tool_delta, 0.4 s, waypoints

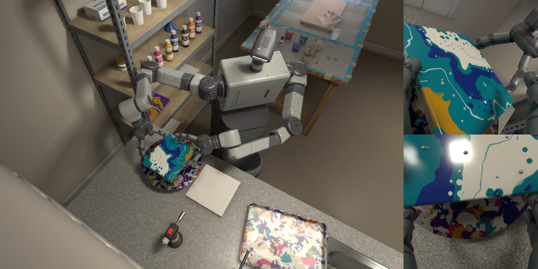R -231 991 641, 34 92 -22, -62 4 -79, 126, tips 0 -76 145, 12 74 147, -12 74 147. L -91 946 589, -96 27 -11, -25 -54 80, 126, tips 0 75 146, 12 -68 148, -12 -77 145. Camera 2035, 0 81 58, 100 0 0

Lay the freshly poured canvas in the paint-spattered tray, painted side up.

R504499502500501499500t500501500i500497501m500500500 L498508504496500499486t500500500i500498500m500533508
